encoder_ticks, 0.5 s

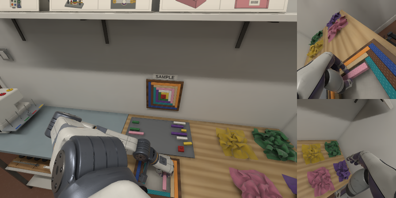R joints 105 10 -74 81 -113 97 -114, 595 35 522, 0 0 -100, 100 0 0, 96, tips 15 -12 123, 21 106 124, 4 106 125, -13 107 122, -28 104 102. L joints -35 63 -9 123 40 -28 -2, 323 290 48, 6 1 -100, -78 62 -4, 5, tips 15 -32 124, 16 -60 125, 7 -45 63, -10 -43 56, -22 -41 51. Torso joints 791. Base. Camera 96 75 738, 42 70 -58, 86 -52 0
3242,2161,1204,2969,757,3157,756,96,15,-12,123,21,106,124,4,106,125,-13,107,122,-28,104,102,1645,2768,1942,3452,2508,1724,2030,5,15,-32,124,16,-60,125,7,-45,63,-10,-43,56,-22,-41,51,791,0,0,2048

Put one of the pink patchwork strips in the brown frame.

3242,2161,1204,2969,757,3157,756,96,15,-12,123,21,106,124,4,106,125,-13,107,122,-28,104,102,1659,2772,1924,3439,2521,1737,2018,0,16,-42,121,17,-50,122,7,-45,62,-10,-43,56,-21,-42,51,791,0,0,2048
